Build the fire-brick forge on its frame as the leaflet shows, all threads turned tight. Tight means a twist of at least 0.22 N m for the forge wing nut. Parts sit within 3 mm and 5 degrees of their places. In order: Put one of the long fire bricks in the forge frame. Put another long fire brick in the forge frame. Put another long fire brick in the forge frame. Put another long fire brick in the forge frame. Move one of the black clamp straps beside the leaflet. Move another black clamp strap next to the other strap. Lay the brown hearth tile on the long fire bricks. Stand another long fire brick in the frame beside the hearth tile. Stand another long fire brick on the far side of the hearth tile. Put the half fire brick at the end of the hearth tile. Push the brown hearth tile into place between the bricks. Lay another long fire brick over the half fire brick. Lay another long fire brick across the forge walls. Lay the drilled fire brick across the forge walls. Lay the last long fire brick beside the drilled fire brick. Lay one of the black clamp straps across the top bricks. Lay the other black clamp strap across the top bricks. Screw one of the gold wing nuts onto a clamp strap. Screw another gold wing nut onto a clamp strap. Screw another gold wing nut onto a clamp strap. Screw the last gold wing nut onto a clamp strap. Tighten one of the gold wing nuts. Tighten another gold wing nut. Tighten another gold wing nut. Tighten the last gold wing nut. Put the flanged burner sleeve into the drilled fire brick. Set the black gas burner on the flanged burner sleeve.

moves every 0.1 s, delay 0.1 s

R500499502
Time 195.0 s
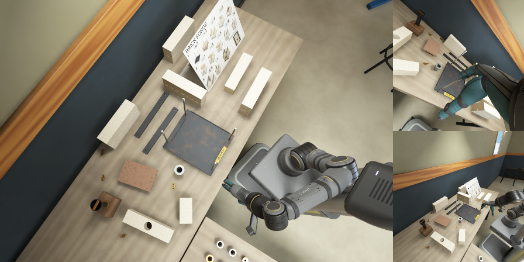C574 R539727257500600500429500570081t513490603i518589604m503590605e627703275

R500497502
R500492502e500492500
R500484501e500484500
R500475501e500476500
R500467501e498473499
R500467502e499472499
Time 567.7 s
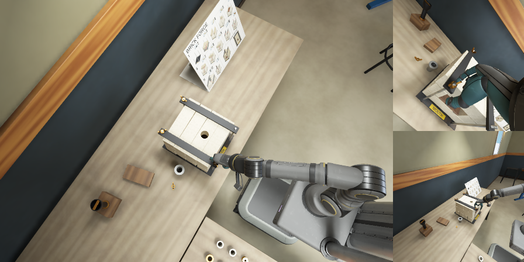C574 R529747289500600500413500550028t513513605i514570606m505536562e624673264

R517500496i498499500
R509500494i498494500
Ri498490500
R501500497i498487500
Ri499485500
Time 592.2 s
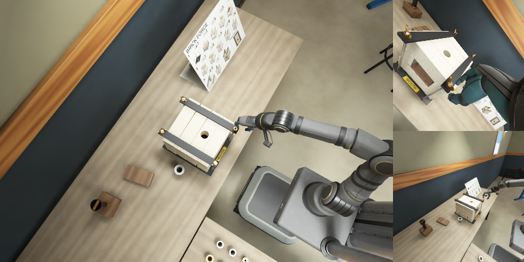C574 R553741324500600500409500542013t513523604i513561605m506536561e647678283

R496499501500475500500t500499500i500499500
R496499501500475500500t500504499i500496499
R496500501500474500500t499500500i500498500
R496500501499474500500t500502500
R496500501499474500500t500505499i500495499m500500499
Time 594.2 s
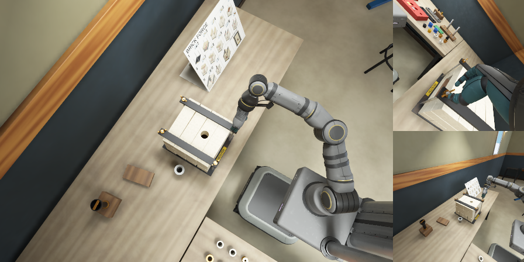C574 R547742325500600500447500415011t513522605i513556605m505536563e624711311

R500505500
hold
hold
hold
hold
R500504501500501500500t500502499i500501500
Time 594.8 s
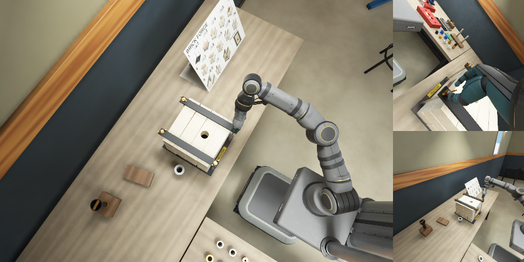C574 R547743325500600500460500408011t513522605i513556605m505536563e619713311

R500509501500502500500t500506499i500497500m500500499
R500512501t500502500i500499500
R500512500t500501500
R500509500500501500500t500505499i500495499m500500499
R500505500500502500500t501500500i499500500m500500501
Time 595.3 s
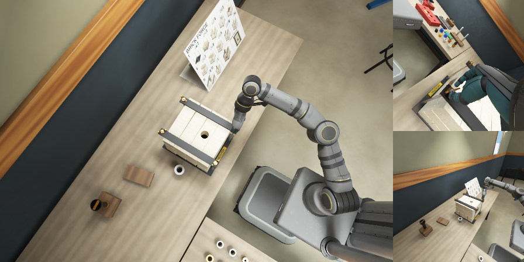C574 R546747326500600500459500409007t513526604i513555605m506536562e620714311

R502502499500508500500t500504499i500497499m499500500
R503500498500517500500t500497501i500501501m500500501
R503499498500527500500t500496501e536490505
R502499498500536500500
R500499499500541500500
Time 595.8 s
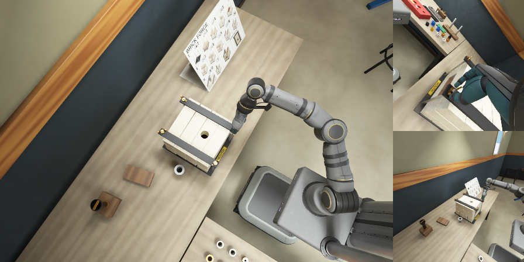C574 R547748325500600500446500416007t511525604i513554605m505536562e627712313

R500499499500544500500t503499500
R500499498500544500500t505500500
R499499499500545500500t506500500e531469482
R499499499500545501500t507501500
R499499499500545501500i499500499
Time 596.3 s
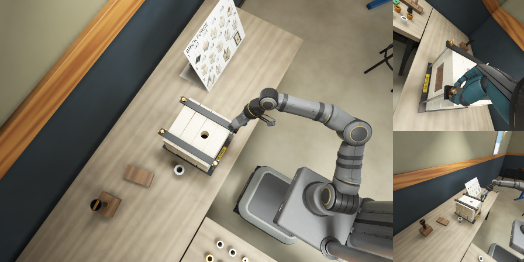C574 R547748325501600501406501465010t509523604i513554606m506536562e642703309

R499499499500545501500t508502500
R499499499500545501500t509502500
R499499499500545501500t507502500
R499500499500545500500t505506499i500496499m500500499
R498500500500546500500t505510498i501492498m500500497
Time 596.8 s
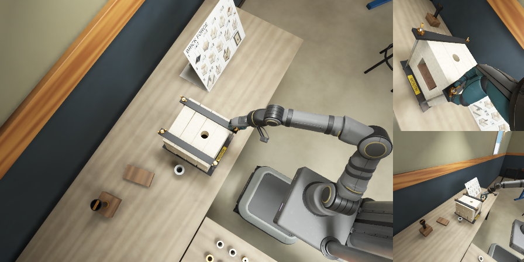C574 R546748325501600500403501524010t508523604i513554605m506536563e644686295

R498499501500544500500t506512497i501490497
R499498501501537501500t508511498m500500497
R500498501501528501500m500500497
R501497501501521501500i500492498
R501498501500518500500
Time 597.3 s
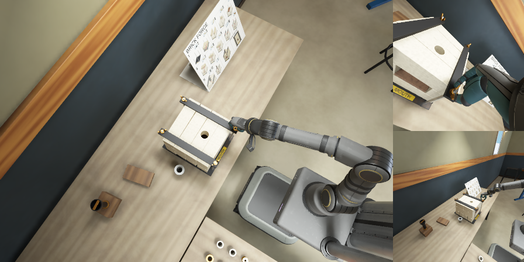C574 R546748325500600500426500568004t503528602i514552605m506536558e633675277

R501498501500517500500t510505500i500493498m500500497
R500498501500516500500t510503500i499495498
R500498501501516500500t511501501i499497499
R500498501501516500500t511500501i498499499m500501499
R501498501501516500500t511499502i498500500m500501501
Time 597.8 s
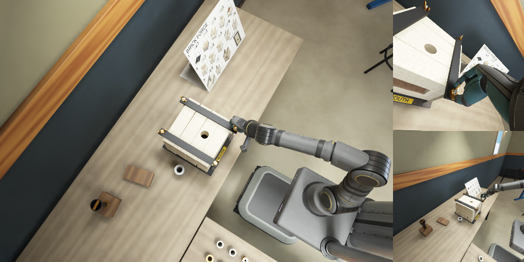C574 R546748325500600500442500582004t501527602i515552605m506537555e630674273

R501498501501516500500i498501500m500500503
R501498501500516500500
R501498501500516500500t512499502m500500503
R501498501500517500500
R501498501501517500500t513498502i498502500m500500502
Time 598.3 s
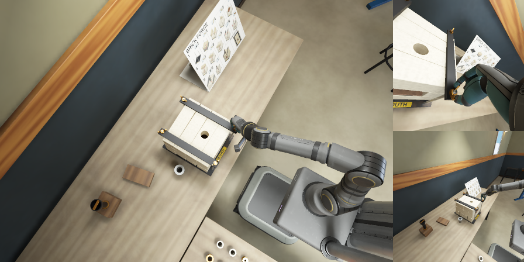C574 R545748325500600500459500591005t500527603i515552605m506537558e627675273

R501499501501517500500
R501499500500498500500t513498502m500500502
hold
R501499500
hold
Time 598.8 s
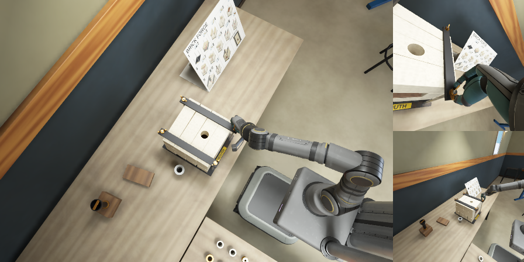C574 R545748326500600500466500594006t500526603i515552605m506537560e626675274

R500499500500500500500
R500499500500499500500t511499501i499502500
R501499500500495500500t511498501
R501498500500489500500t511497502i499503501m500500501
R501498499501485500500i499504501m500500502
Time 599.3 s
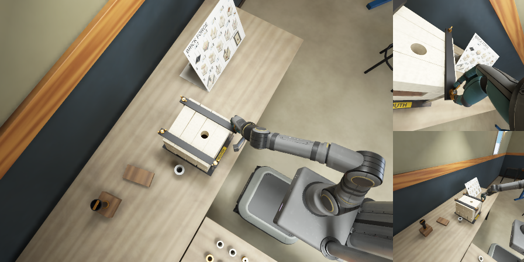C574 R546748326500600500460500591006t502526602i515553605m506537561e626675273

R501498499501483500500t509497502
R501498499501482500500t510496501i498504500
R501499500500482500500t511497501
R500499500500481500500t511497501i498503500
R500499500500481500500t510497501i498502500
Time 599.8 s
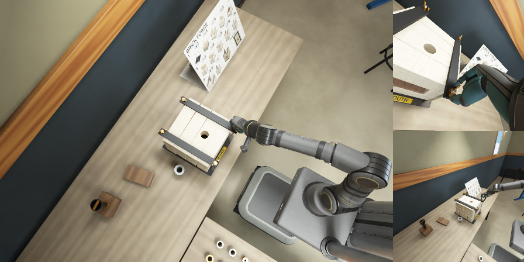C574 R546747325500600500441500581010t509523604i514556605m506537563e629674272

R500497499500480500500t510498500i498502500
R500495500500480500500e514503514
R501491500499479500500e517505517
R500486501499479500500i499500500
R500481501499480501500t500505499i501496499m500500499
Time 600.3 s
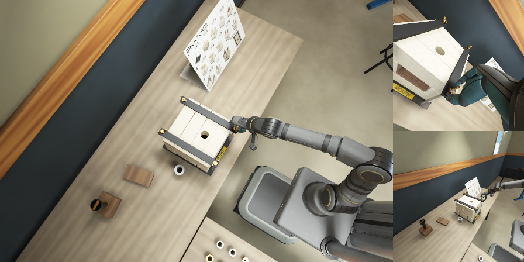C574 R547746325501600500419500559016t516519605i512558605m506537563e634675276

R499478501500482501500t497510498i502492498m500500498
R498479498500481500500i501492498m500500497
R496482494500479500500t498507499i501494499
R494487489500477500500t498497501i499503501m500500501
R491491485500476500500t498494502i499507502
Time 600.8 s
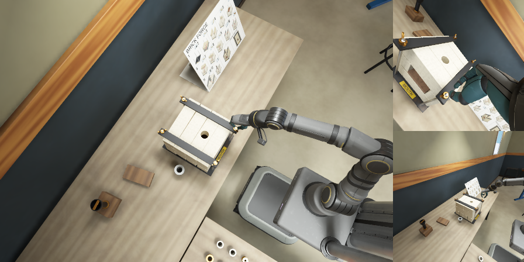C574 R546738324500600500406500535002t514529603i514549604m506537560e640678283

R490494483500476500500
R488496481500475500500
R488497480499475500500t500499500i500501500
R487498479499475500500
R487499478499476500500
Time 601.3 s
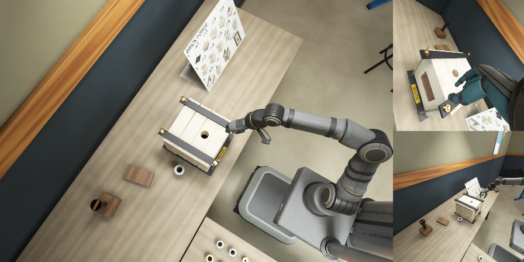C574 R541736317500600500400500502011t513523605i513556605m506537562e641683292

R487499478500476500500
R487499477500476500500
R486500477500476500500
R486500477500476500500
R486500477500476500500
